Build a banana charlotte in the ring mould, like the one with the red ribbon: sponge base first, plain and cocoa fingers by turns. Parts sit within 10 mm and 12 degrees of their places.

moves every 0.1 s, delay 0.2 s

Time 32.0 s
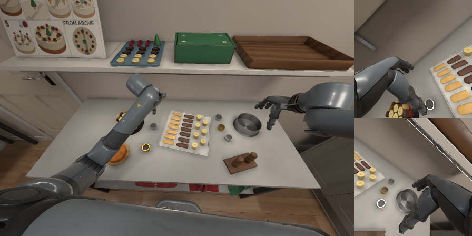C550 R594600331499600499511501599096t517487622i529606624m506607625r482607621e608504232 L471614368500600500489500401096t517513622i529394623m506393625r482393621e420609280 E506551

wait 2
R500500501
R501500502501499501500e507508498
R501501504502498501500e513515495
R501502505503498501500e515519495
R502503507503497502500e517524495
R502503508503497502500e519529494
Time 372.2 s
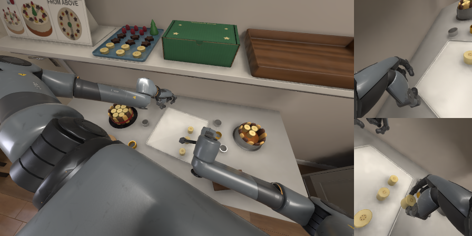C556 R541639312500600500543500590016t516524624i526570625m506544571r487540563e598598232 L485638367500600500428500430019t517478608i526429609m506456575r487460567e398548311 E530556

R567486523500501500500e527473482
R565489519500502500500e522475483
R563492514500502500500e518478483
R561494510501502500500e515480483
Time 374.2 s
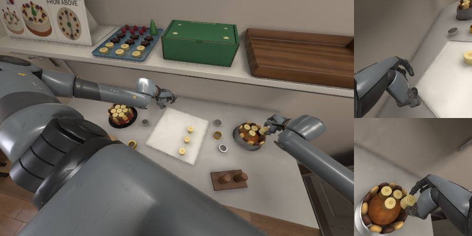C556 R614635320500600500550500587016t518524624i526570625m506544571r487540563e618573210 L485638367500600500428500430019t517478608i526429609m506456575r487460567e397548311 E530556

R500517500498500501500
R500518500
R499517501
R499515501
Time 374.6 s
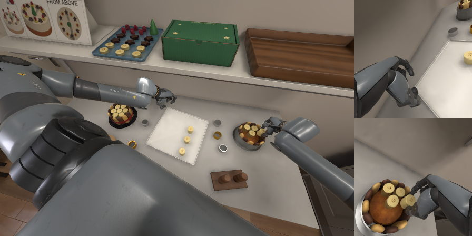C556 R614642320499600498550502587016t518524624i526570625m506544571r487540563e617576211 L485638367500600500428500430019t517478608i526429609m506456575r487460567e397548311 E530556

R499513500t500503499
R500510500
R500507500
hold
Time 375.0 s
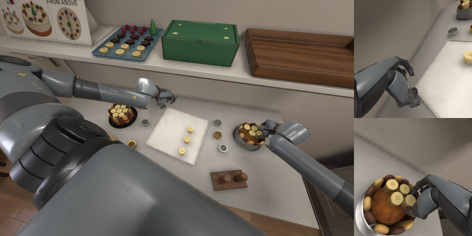C556 R614648321499600498550502587016t517524624i526570625m506544571r487540563e616580212 L485638367500600500428500430019t517478608i526429609m506456575r487460567e397548311 E530556

hold
hold
Rt500502500i500499500
Rt500499500i500499500
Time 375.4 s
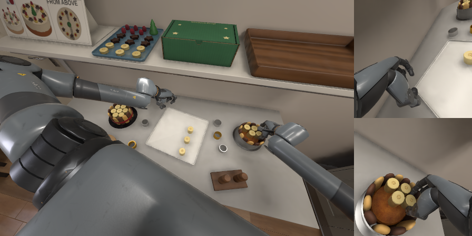C556 R613648321499600498550502587016t517524624i526570625m506544571r487540563e616580212 L485638367500600500428500430019t517478608i526429609m506456575r487460567e397548311 E530556

Ri500501500
Rt500498500i500502500
Rt500498500i500503500
Ri500502500
Rt500498500i500500499m500500501r500500501
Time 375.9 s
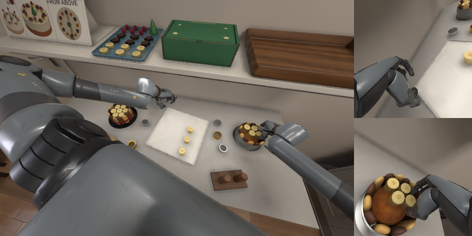C556 R613648321499600498550502587020t517521624i526573625m506544571r487540563e616580212 L485638367500600500428500430019t517478608i526429609m506456575r487460567e397548311 E530556

Ri500499500m500500503r500500502
Ri500500501r500500503
Rm500500502
R500498500m500500501
R500495500m500500501
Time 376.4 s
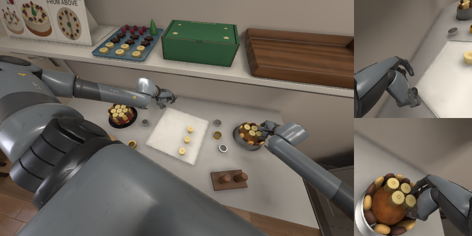C556 R613648321499600498550502587021t517520624i526573625m506544574r487540566e616580212 L485638367500600500428500430019t517478608i526429609m506456575r487460567e397548311 E530556

R500488500
R500479500
R498478500
R492485501500498500500e503491501
